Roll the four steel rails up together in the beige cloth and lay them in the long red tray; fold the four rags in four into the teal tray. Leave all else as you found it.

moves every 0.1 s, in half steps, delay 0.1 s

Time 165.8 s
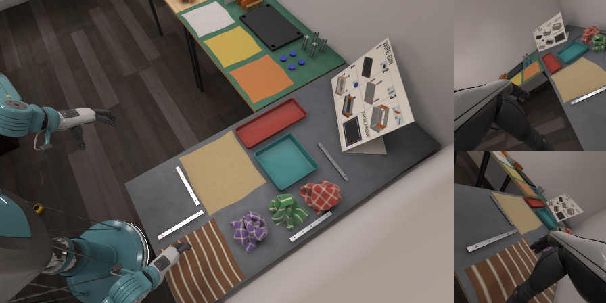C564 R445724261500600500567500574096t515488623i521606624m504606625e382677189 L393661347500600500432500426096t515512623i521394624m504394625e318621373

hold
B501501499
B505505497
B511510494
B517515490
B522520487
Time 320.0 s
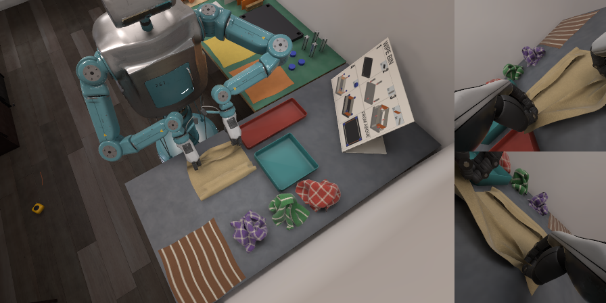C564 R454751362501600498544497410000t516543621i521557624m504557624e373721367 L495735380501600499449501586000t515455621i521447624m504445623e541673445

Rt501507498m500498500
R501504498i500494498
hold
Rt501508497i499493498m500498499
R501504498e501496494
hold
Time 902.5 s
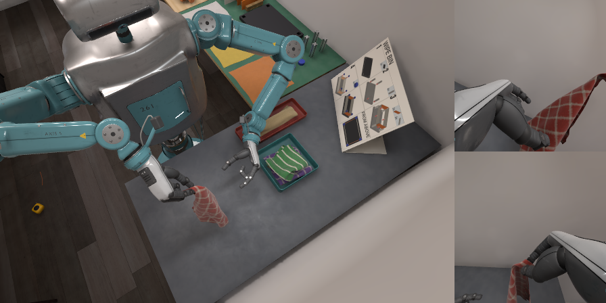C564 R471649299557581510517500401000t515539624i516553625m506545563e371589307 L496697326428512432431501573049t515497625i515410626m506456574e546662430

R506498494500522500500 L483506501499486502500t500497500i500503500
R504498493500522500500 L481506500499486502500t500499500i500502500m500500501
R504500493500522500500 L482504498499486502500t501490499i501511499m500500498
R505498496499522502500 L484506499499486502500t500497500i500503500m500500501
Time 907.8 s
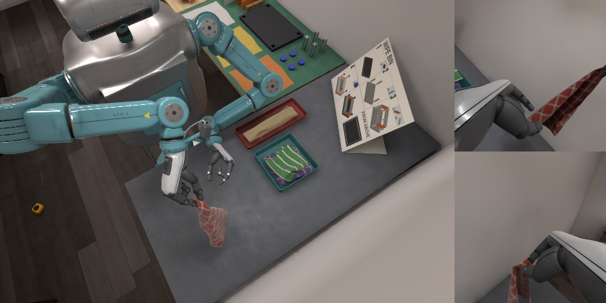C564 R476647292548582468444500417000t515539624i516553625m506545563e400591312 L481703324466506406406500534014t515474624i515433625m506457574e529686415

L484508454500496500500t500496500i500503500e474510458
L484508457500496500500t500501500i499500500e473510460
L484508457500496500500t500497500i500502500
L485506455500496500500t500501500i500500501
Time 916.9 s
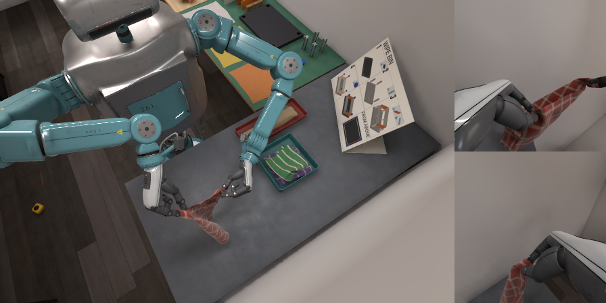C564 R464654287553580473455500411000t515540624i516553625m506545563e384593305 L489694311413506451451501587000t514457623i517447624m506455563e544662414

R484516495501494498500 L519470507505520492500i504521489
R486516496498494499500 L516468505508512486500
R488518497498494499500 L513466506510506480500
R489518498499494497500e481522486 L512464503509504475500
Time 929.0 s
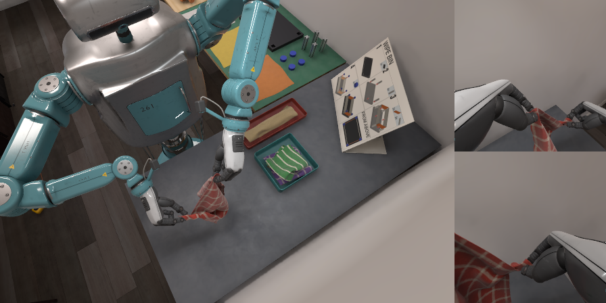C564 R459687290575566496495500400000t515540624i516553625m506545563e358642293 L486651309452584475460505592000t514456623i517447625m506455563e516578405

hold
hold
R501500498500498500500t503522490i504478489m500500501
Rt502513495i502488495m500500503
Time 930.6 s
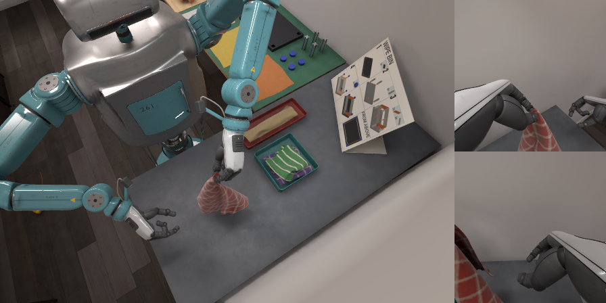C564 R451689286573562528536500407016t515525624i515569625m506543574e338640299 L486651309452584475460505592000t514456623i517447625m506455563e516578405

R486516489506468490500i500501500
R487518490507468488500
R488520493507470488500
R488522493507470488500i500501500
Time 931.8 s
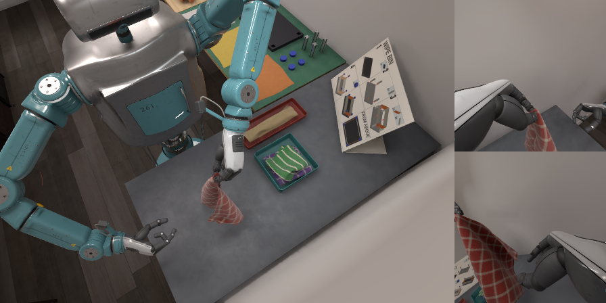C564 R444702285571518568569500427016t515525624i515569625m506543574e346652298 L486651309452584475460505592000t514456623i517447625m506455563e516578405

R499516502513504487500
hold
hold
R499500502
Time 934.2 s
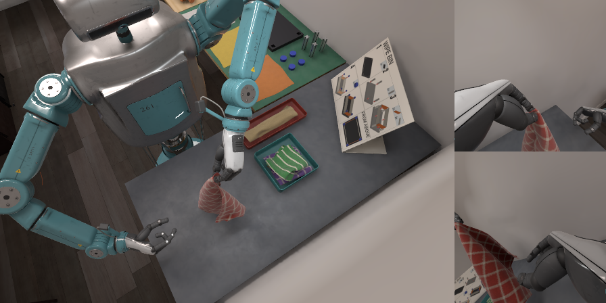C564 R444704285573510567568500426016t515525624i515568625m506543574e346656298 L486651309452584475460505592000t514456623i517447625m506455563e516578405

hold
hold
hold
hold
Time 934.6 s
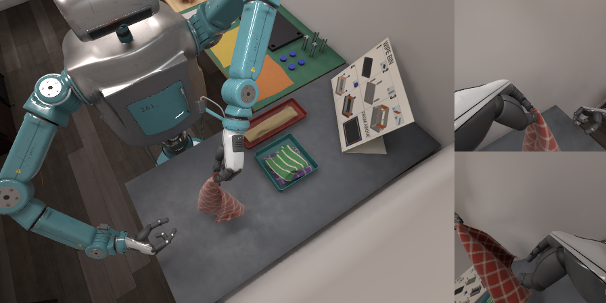C564 R444704285573510567568500426016t515525624i515568625m506543574e346656298 L486651309452584475460505592000t514456623i517447625m506455563e516578405

hold
hold
hold
hold
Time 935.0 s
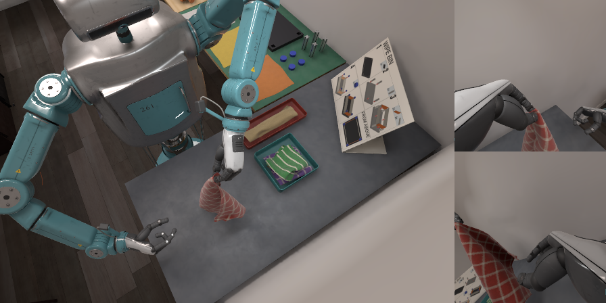C564 R444704285573510567568500426016t515525624i515568625m506543574e346656298 L486651309452584475460505592000t514456623i517447625m506455563e516578405

hold
hold
hold
hold
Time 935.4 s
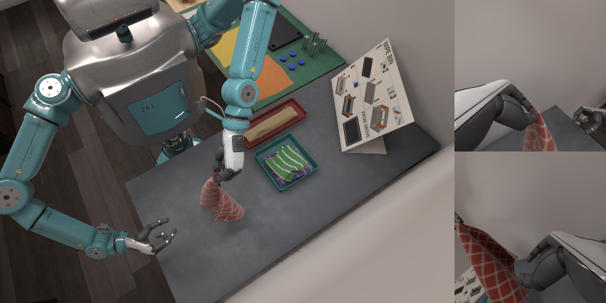C564 R444704285573510567568500426016t515525624i515568625m506543574e346656298 L486651309452584475460505592000t514456623i517447625m506455563e516578405

hold
hold
hold
hold
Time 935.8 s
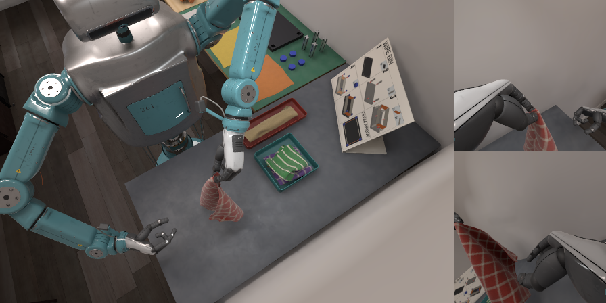C564 R444704285573510567568500426016t515525624i515568625m506543574e346656298 L486651309452584475460505592000t514456623i517447625m506455563e516578405

hold
hold
hold
hold
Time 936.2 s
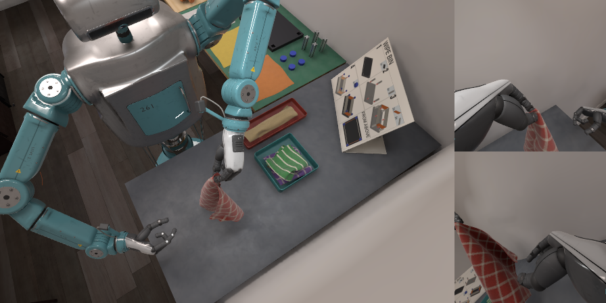C564 R444704285573510567568500426016t515525624i515568625m506543574e346656298 L486651309452584475460505592000t514456623i517447625m506455563e516578405

hold
hold
hold
hold
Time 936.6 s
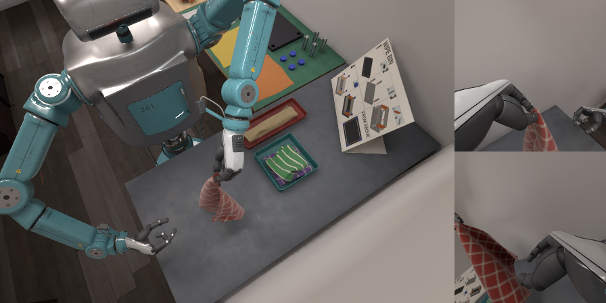C564 R444704285573510567568500426016t515525624i515568625m506543574e346656298 L486651309452584475460505592000t514456623i517447625m506455563e516578405

hold
hold
hold
hold
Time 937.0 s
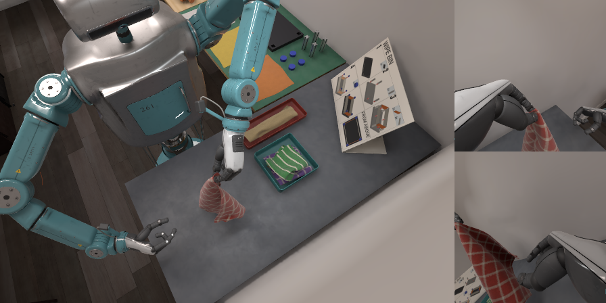C564 R444704285573510567568500426016t515525624i515568625m506543574e346656298 L486651309452584475460505592000t514456623i517447625m506455563e516578405

hold
hold
hold
hold
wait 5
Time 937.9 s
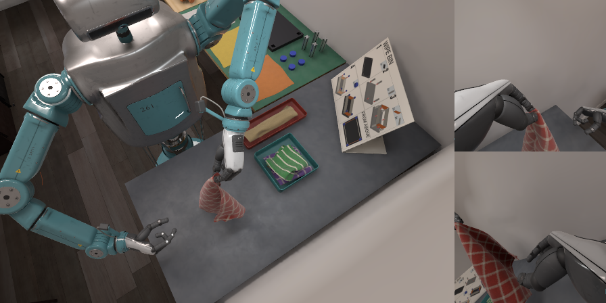C564 R444704285573510567568500426016t515525624i515568625m506543574e346656298 L486651309452584475460505592000t514456623i517447625m506455563e516578405

hold
hold
hold
hold
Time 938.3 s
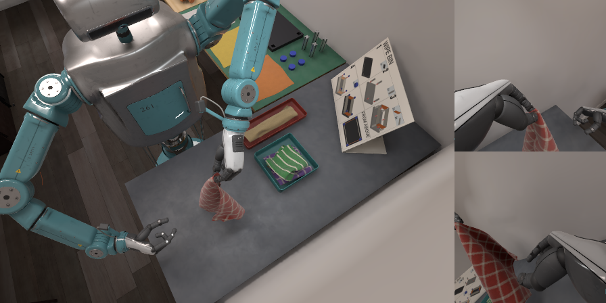C564 R444704285573510567568500426016t515525624i515568625m506543574e346656298 L486651309452584475460505592000t514456623i517447625m506455563e516578405

hold
hold
hold
hold
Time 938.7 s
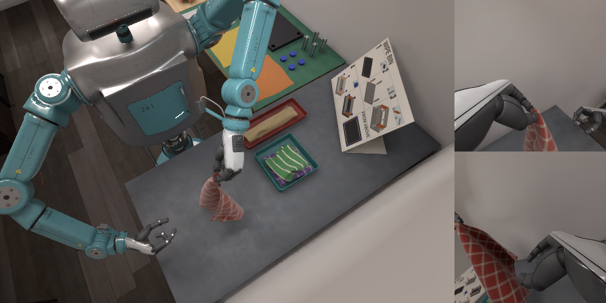C564 R444704285573510567568500426016t515525624i515568625m506543574e346656298 L486651309452584475460505592000t514456623i517447625m506455563e516578405

hold
hold
hold
hold
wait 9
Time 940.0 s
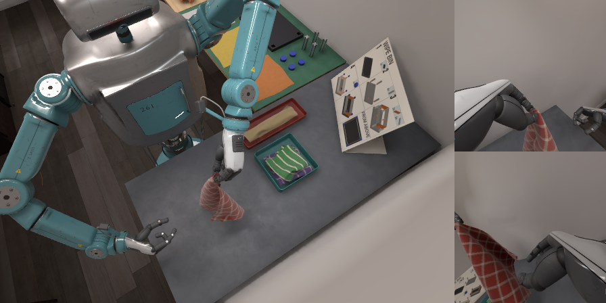C564 R444704285573510567568500426016t515525624i515568625m506543574e346656298 L486651309452584475460505592000t514456623i517447625m506455563e516578405

hold
hold
hold
hold
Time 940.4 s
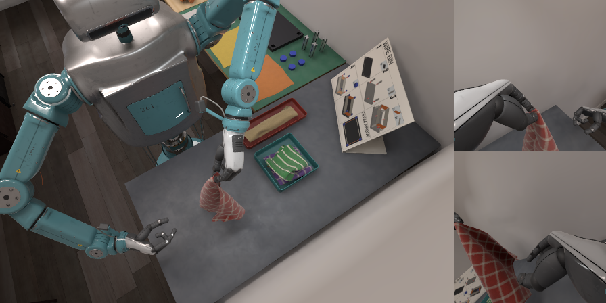C564 R444704285573510567568500426016t515525624i515568625m506543574e346656298 L486651309452584475460505592000t514456623i517447625m506455563e516578405

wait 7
R503500499501502498500
R521502501501512498500t500502500i500498500
R542504505502522497500t501506499i501494499m500500497
R551504506502526497500t500501500i500499500m499500500
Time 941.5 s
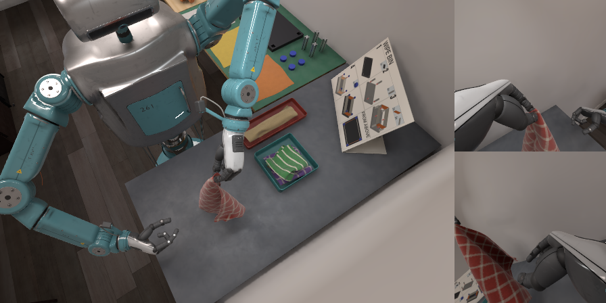C564 R449704285579509561561499421013t515527624i516566625m506543574e347658299 L486651309452584475460505592000t514456623i517447625m506455563e516578405

R551506506502526497500t500504499i500496499m500500499
R550506507502526497500t500498501i499503501m500500502
R551504508502524497500i500501500m500500501
R550504510502522497500i500502501e519550519
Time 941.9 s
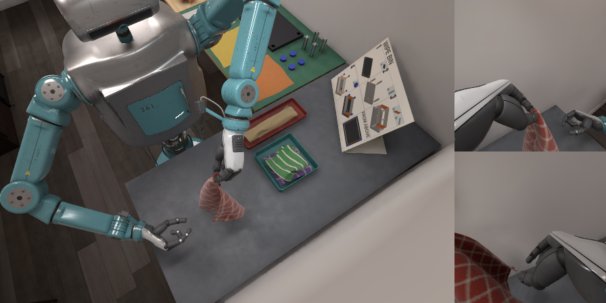C564 R460705286589506546546500411012t515527624i515566625m506543574e348668303 L486651309452584475460505592000t514456623i517447625m506455563e516578405

R552502511502520497500
R551502513501518498500
R550502515501514498500
R550502517501510498500
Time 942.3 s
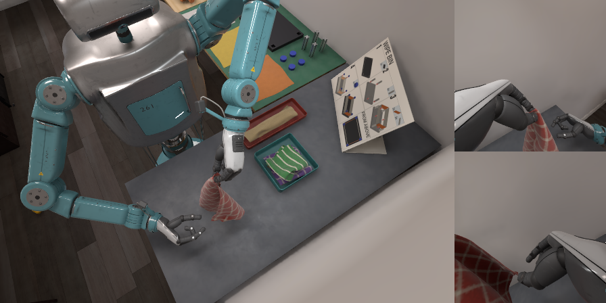C564 R470706288594504535535500406014t515526625i516567626m506543574e352676306 L486651309452584475460505592000t514456623i517447625m506455563e516578405

R550502517498506499500
R552500516
R547500515500502500500
R530500509
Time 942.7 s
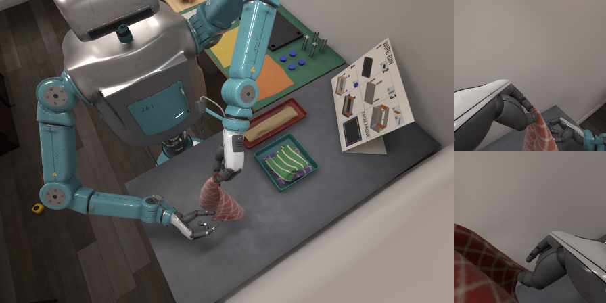C564 R482706292595503532532500405014t515526625i516567626m506543574e362684309 L486651309452584475460505592000t514456623i517447625m506455563e516578405

hold
hold
hold
hold
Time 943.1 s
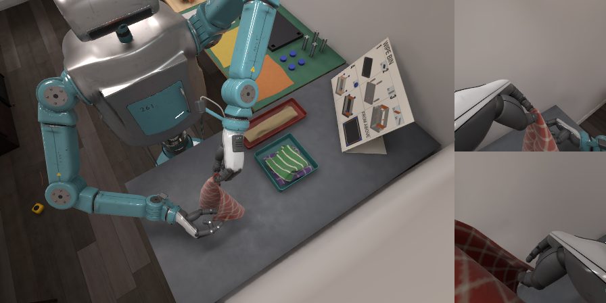C564 R484706292595503531531500405014t515526625i516567626m506543574e364685310 L486651309452584475460505592000t514456623i517447625m506455563e516578405

hold
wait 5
R501500498t500503499i500497499
Rt500508498i500492498m500500499
R503500499t500506500i500494500m500501500
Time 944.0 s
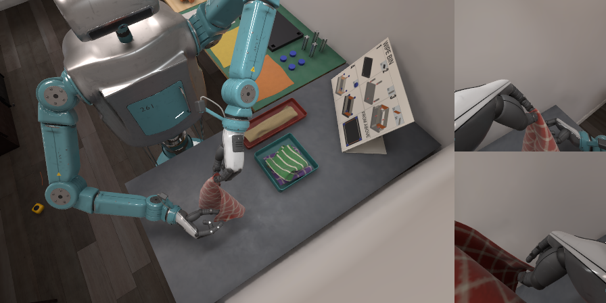C564 R484706292595503531531500405012t515528624i516566625m506543574e364685310 L486651309452584475460505592000t514456623i517447625m506455563e516578405

R503502499t500503500m500501500
Rt500501501i500498501m500500501
R501500498t500503500i500496500
R501500498
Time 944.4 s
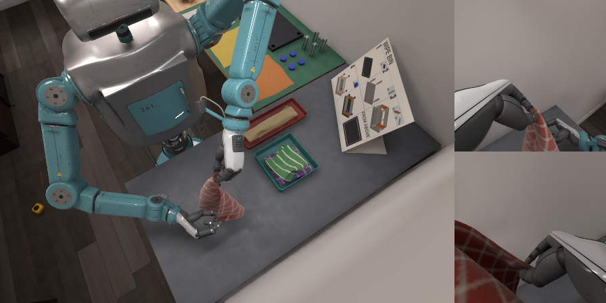C564 R484706292595503531531500405005t515532624i516560626m506544574e364685310 L486651309452584475460505592000t514456623i517447625m506455563e516578405

Rt500502500i500496499
Rt500507498i501491497m500500498
Rt499499500i500499500m500500499
Rt500505498i501495498m500500499
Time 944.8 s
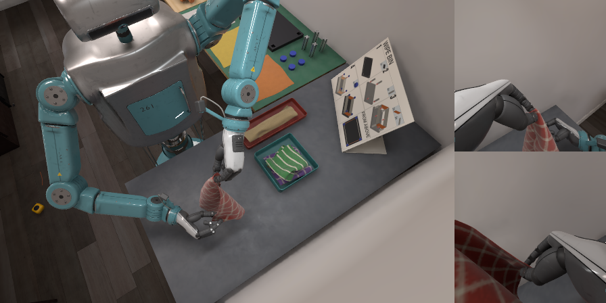C564 R484706292595503531531500405000t516537623i517553624m506544573e364685310 L486651309452584475460505592000t514456623i517447625m506455563e516578405

Rt501513495i502488495m500500497
Rt502522491i504479490
Rt502521491i504480490m500500497
Rm500500497
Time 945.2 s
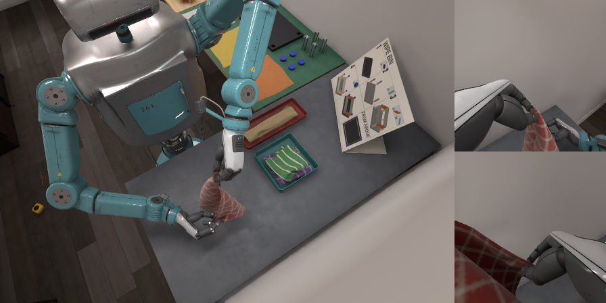C564 R484706291595503531531500405000t515539623i517552624m506544571e364685310 L486651309452584475460505592000t514456623i517447625m506455563e516578405

Ri504479490m500500497
Rm500500497
Rm500500497
Rt503520492m500500497
Rt503521491m500500497
Ri504479489m500500497
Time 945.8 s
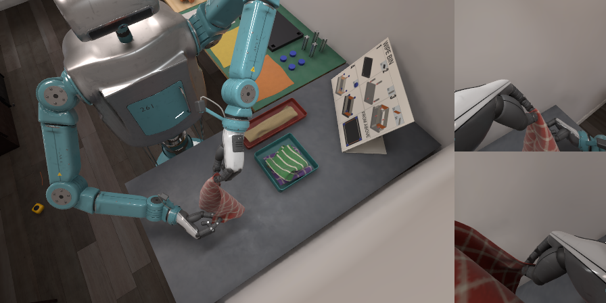C564 R484706292595503531531500405000t515540623i517551624m506544564e364685310 L486651309452584475460505592000t514456623i517447625m506455563e516578405

Rm500501498
Rm500501498
hold
R502500501e496520518
Re495538535
Re495542542
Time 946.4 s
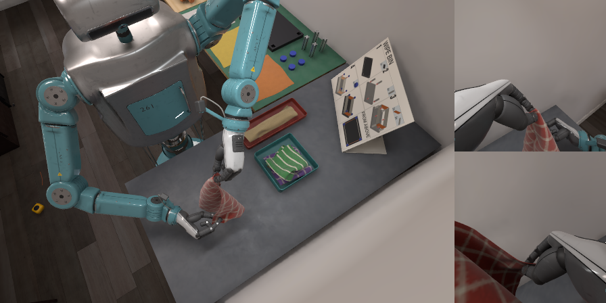C564 R484706291595503531531500405000t515540623i517551624m506545563e364686311 L486651309452584475460505592000t514456623i517447625m506455563e516578405

Re499538544
Re502538546
Re506536544
Re506528536
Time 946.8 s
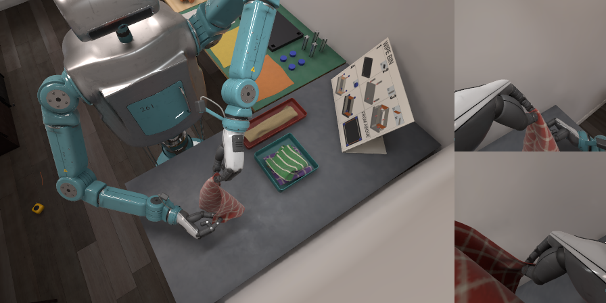C564 R484706292595503532532500405000t515540623i517551624m506545563e364695320 L486651309452584475460505592000t514456623i517447625m506455563e516578405

Re505518526
hold
R498494499497498505500 L503500499
R492490495492498516500e519536564 L507502497498498499500
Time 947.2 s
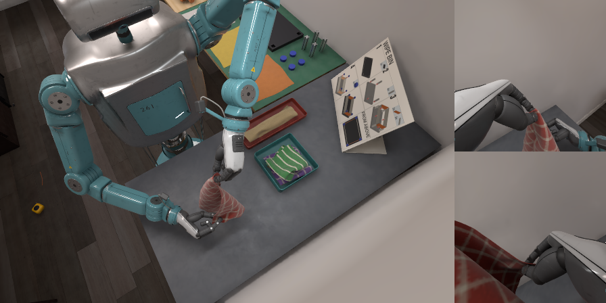C564 R484706292595503531531500405000t515540623i517551624m506545563e365699326 L486651309452584475460505592000t514456623i517447625m506455563e517578405

R486492492491498525500e523538569 L509506494e500502496
R481496486493500531500e518520539 L508506495501498498500e515512498
R485492486491498530500 L510506495501496498500e520516498
R489488488490498527500 L511504493498496499500e517512499
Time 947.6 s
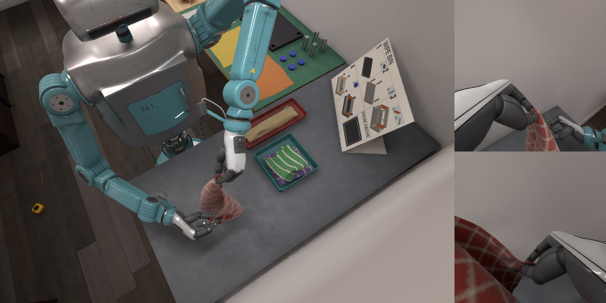C564 R482705290592519533534500406000t515541622i517551624m506545563e368705336 L488652308453584474459505591000t514456623i517447625m506455563e517579404

R487488490489498526500 L509504494498496499500e517514499
R487488490489498526500 L510504495e517516499
R487486487490496524500 L511506493498498499500e520518498
R486482482490496524500 L517510492498496499500e521520497
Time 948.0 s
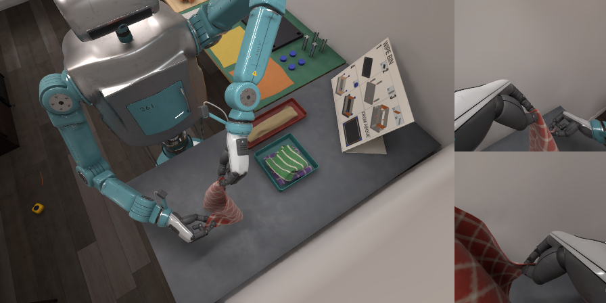C564 R478703287585542532535499406000t515541622i517551624m506545563e369703332 L491653306454584472457506590000t514456623i517447625m506455563e522583404

R484474476487494525500 L524514489498496499500e525526494
R482466468485492524500 L528516485498496499500e531534496
R481460462486492522500 L534518483498494499500e534540495
R480460460486492522500 L537520483498494499500e534542495
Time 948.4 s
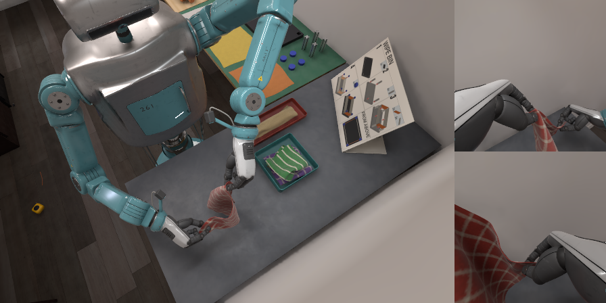C564 R474698282575559530540497408000t514541622i517552624m506545563e369696321 L496656303456584470454508589000t514456623i517447625m506455563e528590403

R482458458485492521500 L537520483498496499500e532544494
R482458458483490523500 L537520483498496499500e529544495
R484458462483492523500 L536522480497496498500e526544493
R488458462485494521500 L536522480497496498500e522544490
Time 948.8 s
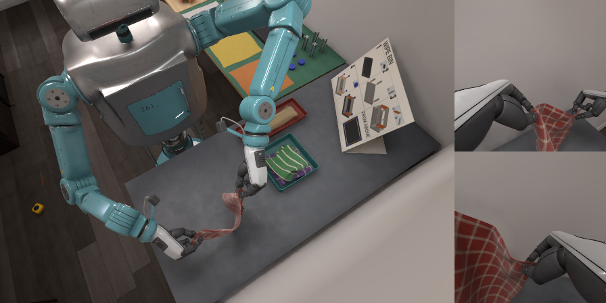C564 R470689272562574527546493412000t514542622i517552624m506545563e370686310 L504660300458584467451509587000t514456623i517447625m506455563e534599401

R498460466485496521500 L535524477498496499500e520542491
R506460468482498522500 L536526476498496499500e519548488
R509458470480498521500 L536528476497496498500e518548490
R511460471482498522500 L536528476497496498500e512540489
